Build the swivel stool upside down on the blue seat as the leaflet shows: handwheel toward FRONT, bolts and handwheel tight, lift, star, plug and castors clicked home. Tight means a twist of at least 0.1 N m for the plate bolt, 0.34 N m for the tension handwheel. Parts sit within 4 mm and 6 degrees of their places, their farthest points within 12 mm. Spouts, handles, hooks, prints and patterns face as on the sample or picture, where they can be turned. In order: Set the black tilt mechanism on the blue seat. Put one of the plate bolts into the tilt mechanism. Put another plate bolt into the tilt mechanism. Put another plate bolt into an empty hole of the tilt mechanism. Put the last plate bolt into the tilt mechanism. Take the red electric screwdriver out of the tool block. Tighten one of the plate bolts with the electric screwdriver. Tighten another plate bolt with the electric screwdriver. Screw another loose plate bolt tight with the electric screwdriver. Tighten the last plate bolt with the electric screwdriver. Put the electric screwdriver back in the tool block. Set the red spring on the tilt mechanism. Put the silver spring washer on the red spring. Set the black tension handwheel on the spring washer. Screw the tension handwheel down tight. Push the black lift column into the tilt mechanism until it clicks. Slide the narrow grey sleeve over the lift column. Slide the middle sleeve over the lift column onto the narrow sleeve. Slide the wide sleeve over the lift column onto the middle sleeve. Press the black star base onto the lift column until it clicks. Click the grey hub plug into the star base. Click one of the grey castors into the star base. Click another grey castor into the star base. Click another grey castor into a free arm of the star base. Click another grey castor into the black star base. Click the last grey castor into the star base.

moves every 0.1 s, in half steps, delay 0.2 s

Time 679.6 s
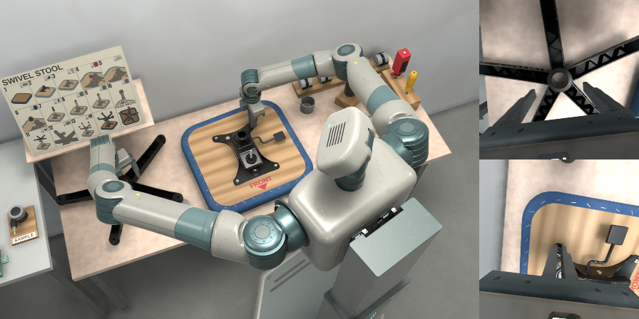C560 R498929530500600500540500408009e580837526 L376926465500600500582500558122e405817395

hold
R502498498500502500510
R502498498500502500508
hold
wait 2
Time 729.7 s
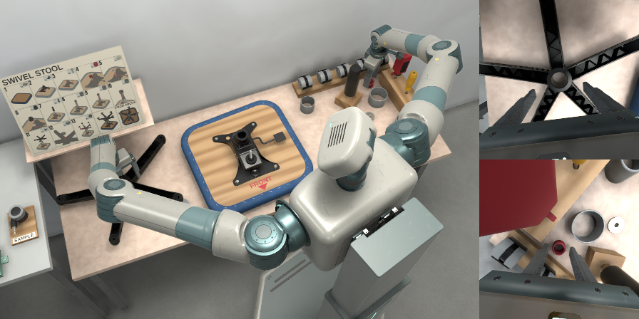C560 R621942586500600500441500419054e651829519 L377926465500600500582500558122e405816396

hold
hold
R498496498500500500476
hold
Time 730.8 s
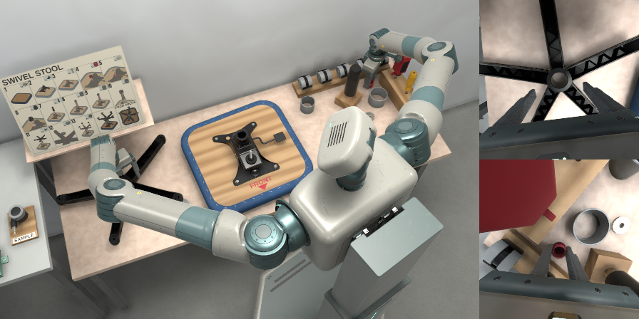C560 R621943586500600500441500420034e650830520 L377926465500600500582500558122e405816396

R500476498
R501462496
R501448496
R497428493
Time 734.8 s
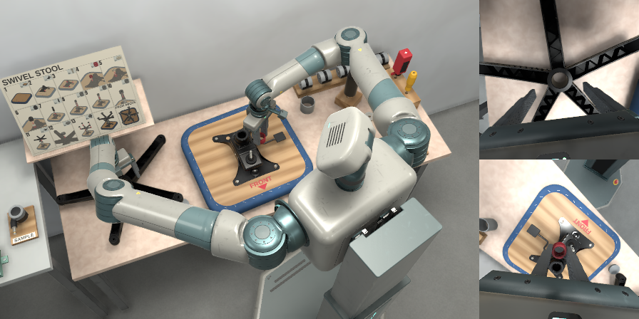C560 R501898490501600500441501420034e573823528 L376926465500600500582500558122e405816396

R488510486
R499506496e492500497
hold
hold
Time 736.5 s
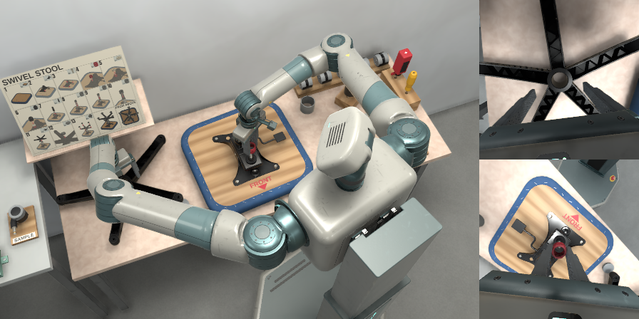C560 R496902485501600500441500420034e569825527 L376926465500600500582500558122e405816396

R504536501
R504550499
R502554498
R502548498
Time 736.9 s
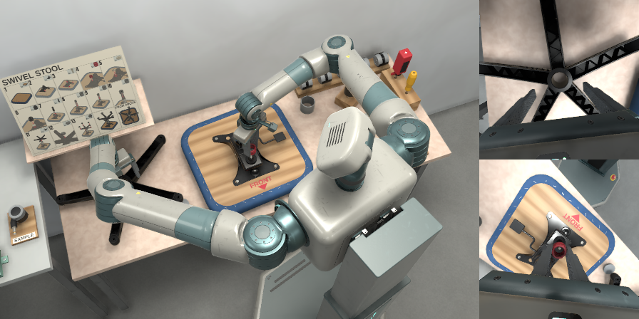C560 R496906485500600500441500419034e570828526 L376926465500600500582500558122e405816396

R502540498
R502528500
R502518500
R502508500
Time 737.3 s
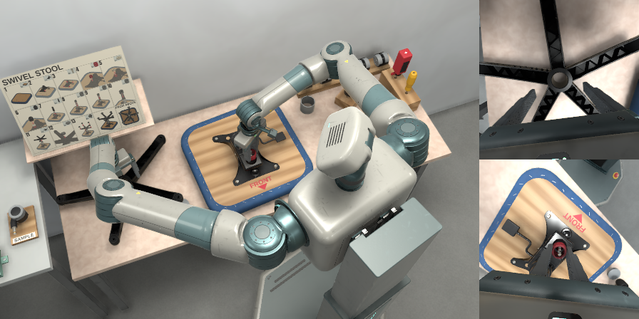C560 R496914485500600500441500420034e570833525 L376926465500600500582500558122e405816396

hold
hold
hold
R504498499500500500520
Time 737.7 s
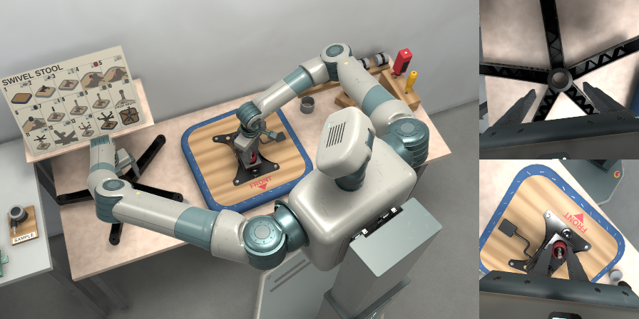C560 R496916485500600500441500420034e570834524 L376926465500600500582500558122e405816396

hold
hold
hold
R502496500
R502490500
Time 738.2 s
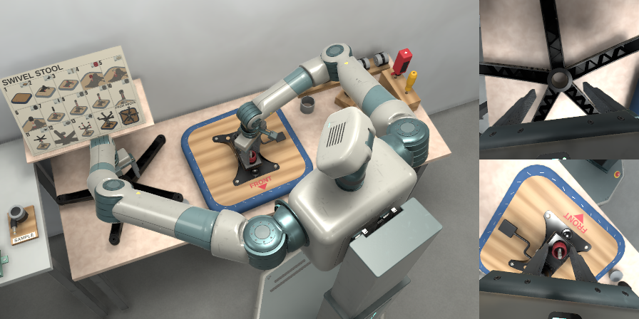C560 R496916485500600500441500420054e570834524 L376926465500600500582500558122e405816396

R502480500
R502468498
R506454501
R514444504500498500500
R531440513500496500500
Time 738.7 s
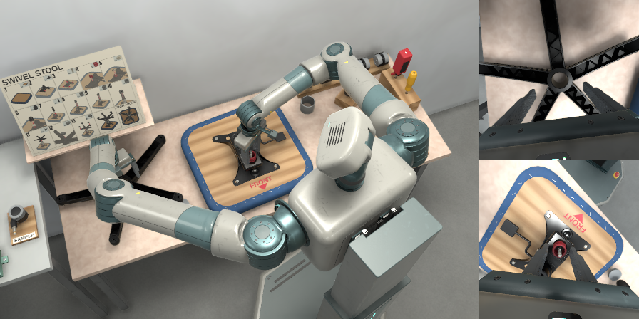C560 R496913485500600500441500419054e570831525 L376926465500600500582500558122e405816396

R551442524500492500500
R577456538500488500500e577458529
R600472549500484500500e603466529
R615492555500482500500
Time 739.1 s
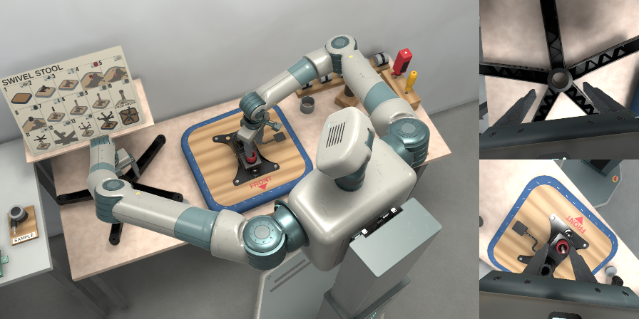C560 R503902489499600500444500417054e578825529 L376926465500600500582500558122e405816396

R623506558500482500500
R625514559500482500500
R625520559500480498500
R625522559500480498504e634488493
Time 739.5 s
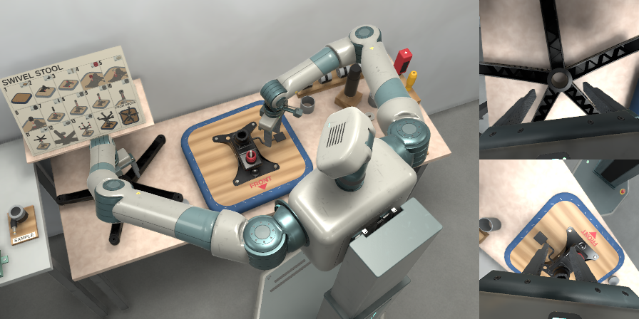C560 R521902498499600500452500412054e601822533 L376926465500600500582500558122e405816396

R625522559500482498500e636488485
R625522559500482500500e633486477
R623522558500482500500e630488470
R625522559500482500500e625486464
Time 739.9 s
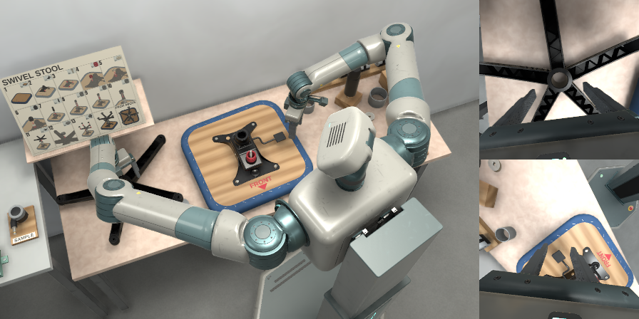C560 R542906508499600500463500407058e626820531 L376926465500600500582500558122e405816396

R623522558500482500500e615482460
R623522558500482500500
R623522558500482498500
R623522558500482498500
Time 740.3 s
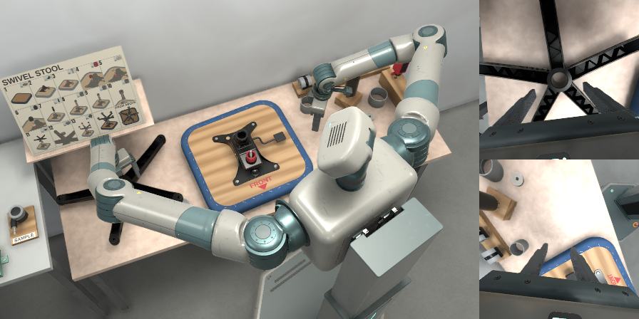C560 R563910519499600500473499404058e648817524 L377926465500600500582500558122e405816396

R623522558500480500500
R623522560502480500500
R623524558502482500500
R617530555502482498500
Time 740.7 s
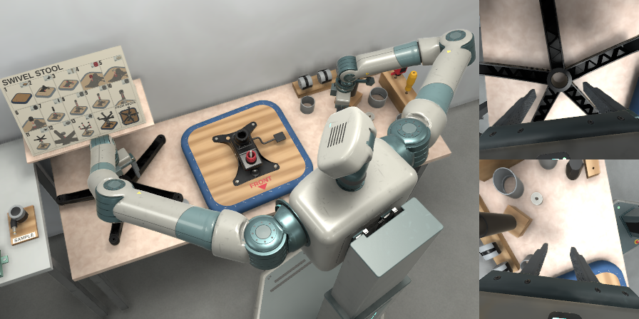C560 R585914529499600499484499401058e665814514 L377926465500600500582500558122e405816396

R610542552500482498500
R596560546500482498500
R581578538500482500500e503510496
R562586529502484500500e489518506
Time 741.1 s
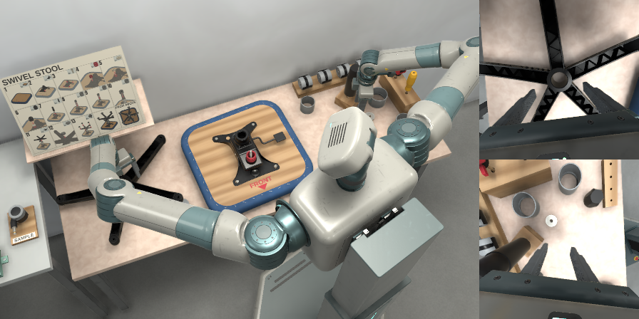C560 R605920539500600499495499400058e674813507 L377926465500600500582500558122e405816396

R544582520502486500500e482522512
R529564512e480518515
R516542504502494500500e484514512
R506520503e489508508
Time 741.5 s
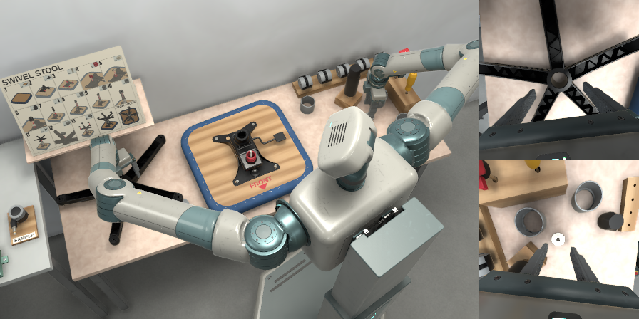C560 R615935545499600499505499400058e672816508 L377926465500600500582500558122e405816396

R502506500e493510503
Re493504505
hold
R498498498
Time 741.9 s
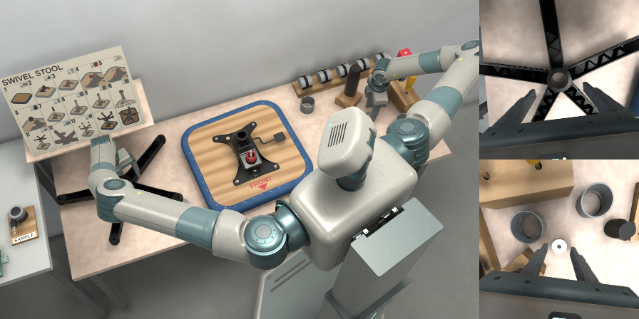C560 R617939545499600500507500400058e671817509 L377926465500600500582500558122e405816396

hold
hold
hold
hold
hold
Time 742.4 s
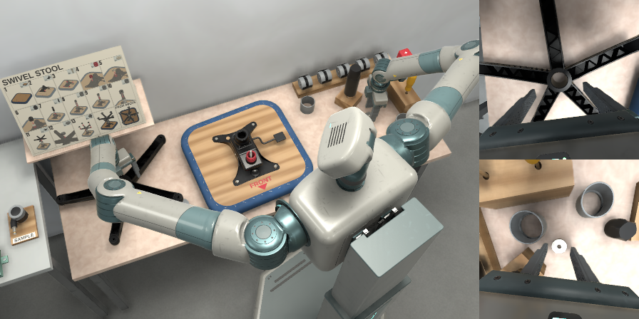C560 R617940545499600500507500400058e671817509 L377926465500600500582500558122e405816396

R498498498
R496498497
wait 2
R500496498
hold
R500498498
R502502498
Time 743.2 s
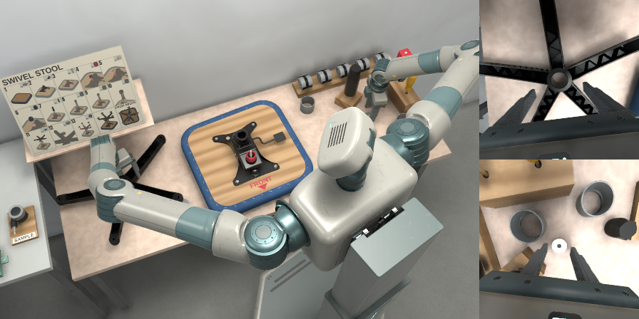C560 R616939545499600500507500400058e671817509 L377926465500600500582500558122e405816396

R502510498500500498500
R502520498
R502528498
R503526496
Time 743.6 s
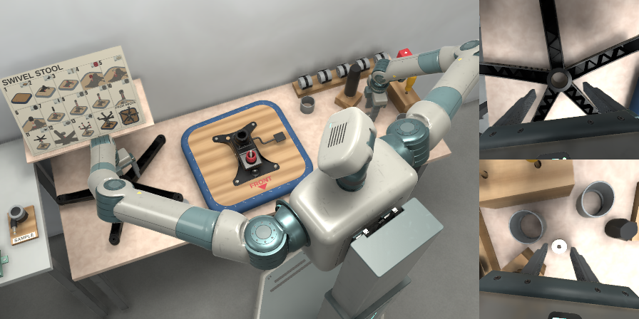C560 R616941545500600500507500400058e670818509 L377926465500600500582500558122e405816396

R503518496
R500508498
hold
hold
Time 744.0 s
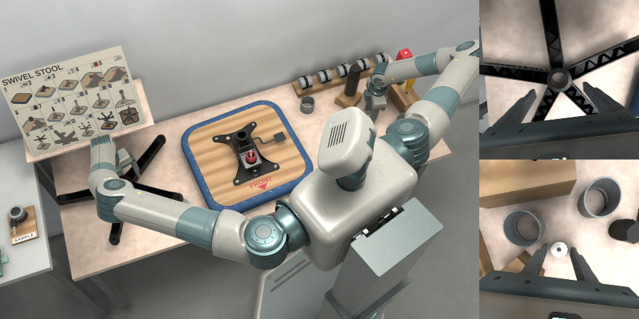C560 R617945545500600500507500400058e669820510 L377926465500600500582500558122e405816396

hold
R500498498500500500478
hold
hold
hold
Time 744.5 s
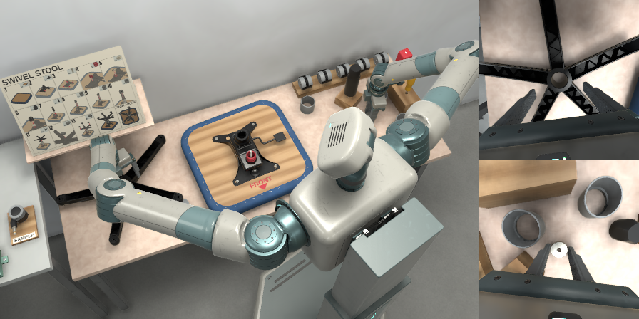C560 R617945545500600500507500400041e669820510 L377926465500600500582500558122e405816396

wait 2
R500494498
R500492498
R498484498
R498476498
R496462497
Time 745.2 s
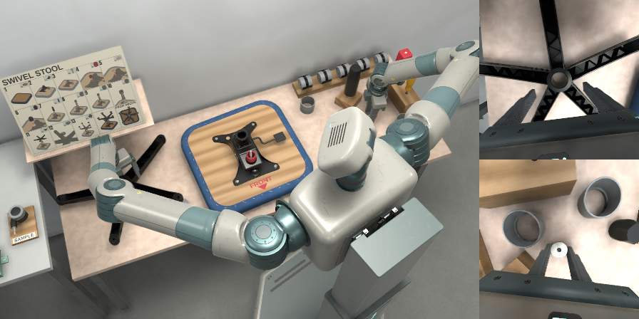C560 R617945545500600500507500400041e669819510 L377926465500600500582500558122e405817396

R493448495
R485428490
R474414484
R455404477
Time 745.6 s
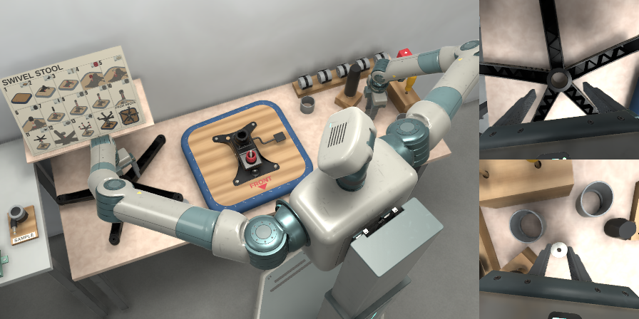C560 R616937544500600500507500400041e672816508 L377926465500600500582500558122e405816396

R438406467
R417420458
R402438449
R389456443e445504545
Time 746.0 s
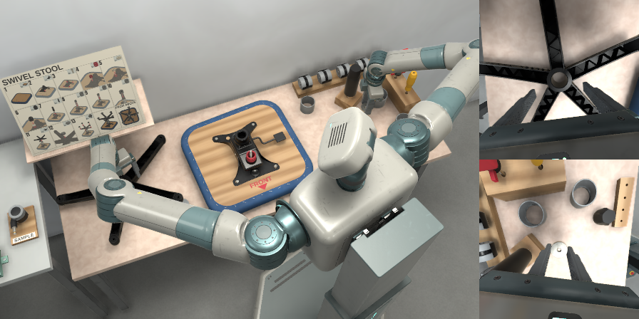C560 R606921540500600500506500400041e674813507 L377926465500600500582500558122e405817396

R382468438e427508554
R378474438
R376476436
R376476436
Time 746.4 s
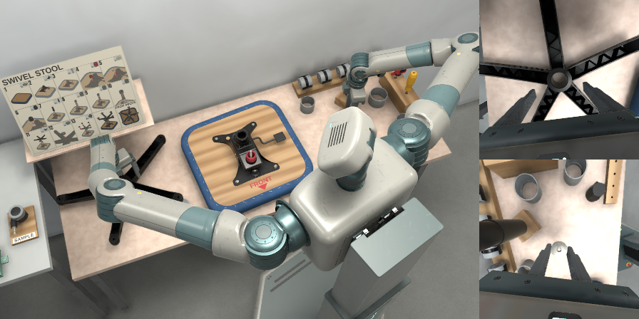C560 R586915530501600500506500400041e663814515 L377926465500600500582500558122e405816396

R376476436
R376476436e379516553
R374476435e371512550
R374476437e364514543
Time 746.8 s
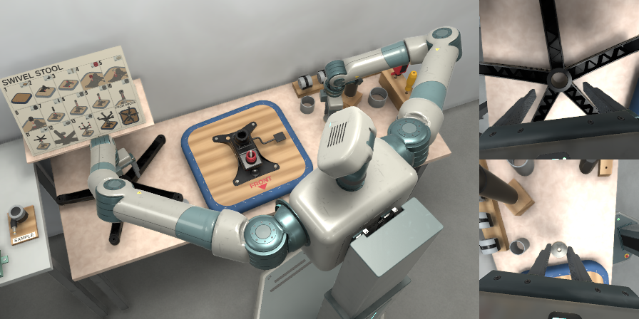C560 R562910518500600500506500400041e645818525 L377926465500600500582500558122e405816396

R376476436e362516534
R376476436e357510528
R378476436
R378476436
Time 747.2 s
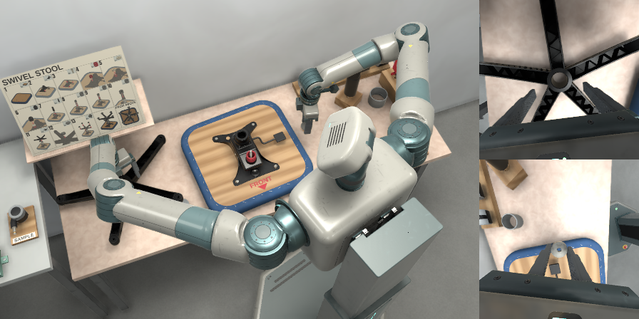C560 R542907508501600500506500400041e621820531 L376926465500600500582500558122e405816396

R378476436
R376478436
R378478438
R382482438e363502480
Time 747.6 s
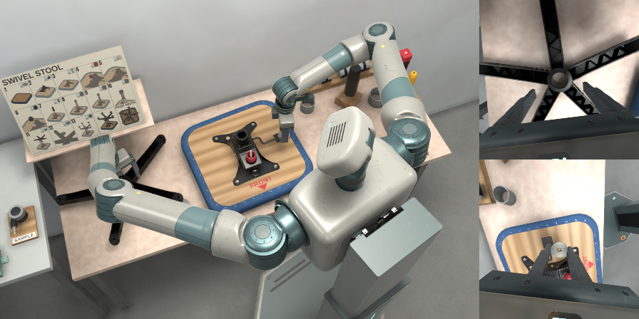C560 R521903497501600500506500400041e596821533 L376926465500600500582500558122e405816396

R391488444e376498476
R410498453e400504475
R434504466
R462508480
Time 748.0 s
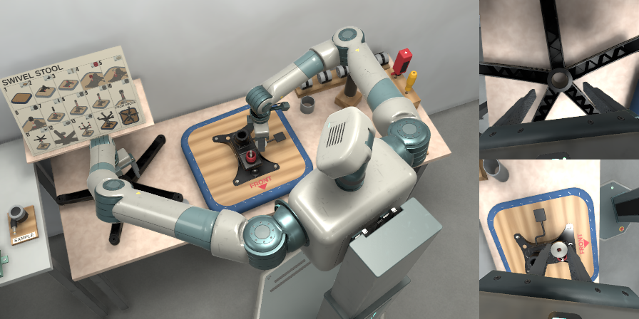C560 R501901488501600500507500400041e574821529 L376926465500600500582500558122e405816396

R483508489
hold
hold
hold
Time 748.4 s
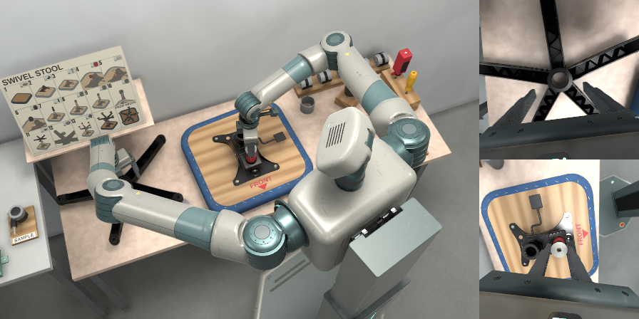C560 R496903485500600500506500400041e569823527 L376926465500600500582500558122e405816396

hold
hold
R504498501
R506498501
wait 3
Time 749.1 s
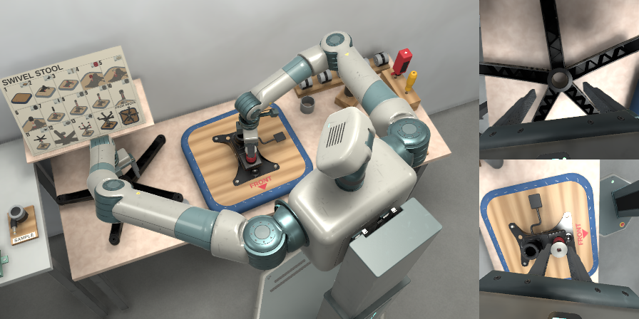C560 R496903485500600500507500400041e569823527 L376926465500600500582500558122e405816396

R502500500
R502502500
R504508501
R504516501502502500500
R504528501
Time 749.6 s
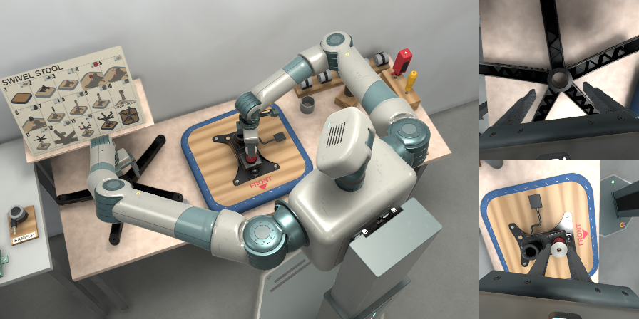C560 R496904485500600500507500400041e569823527 L376926465500600500582500558122e405816396

R502536498
R504534499500500500500
R504522501
hold
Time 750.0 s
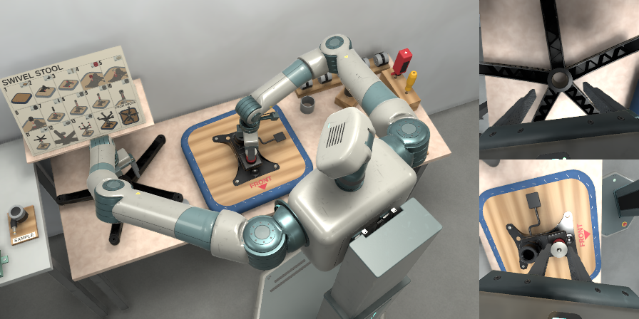C560 R496909485500600500506500400041e569827526 L376926465500600500582500558122e405816396

hold
hold
R504500499500500500517
hold
hold
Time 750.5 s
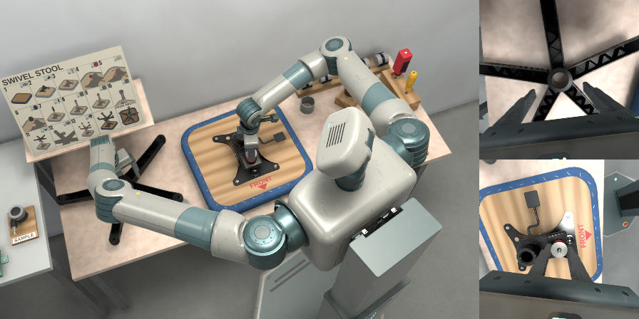C560 R496911485500600500506500400046e569828526 L376926465500600500582500558122e405816396

hold
hold
R502496500
R502492500
R502488500
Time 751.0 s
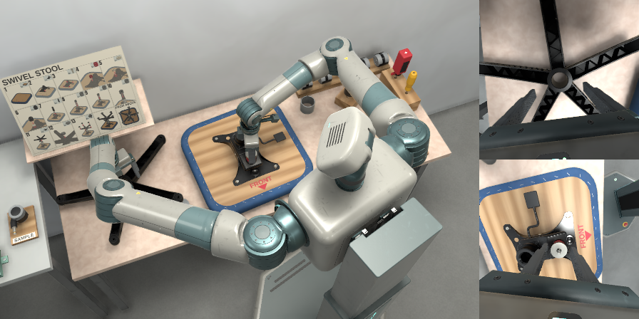C560 R496911485500600500506500400058e569828526 L376926465500600500582500558122e405816396

R504484499
R512484500
R524484503
R547490509
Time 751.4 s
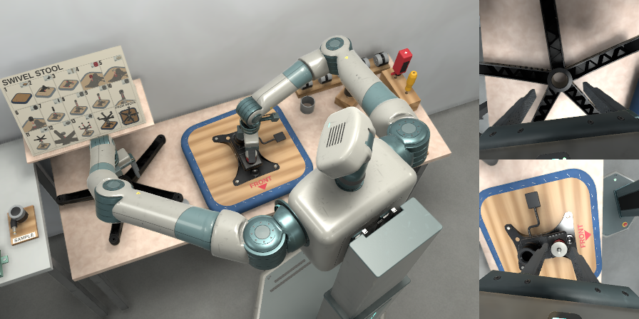C560 R497909485500600500506500400058e570827526 L376926465500600500582500558122e405816396

R573498515
R600506519
R620512521
R630516523e621498518
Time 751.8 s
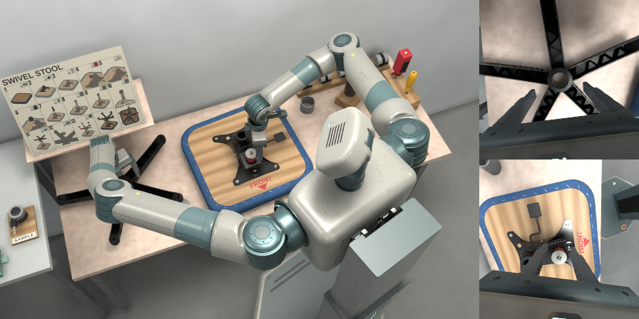C560 R507908487500600500506500400058e580826529 L376926465500600500582500558122e405816396

R634518523e628496512
R634518523e631496505
R634518523500500498504e635494499
R634516523
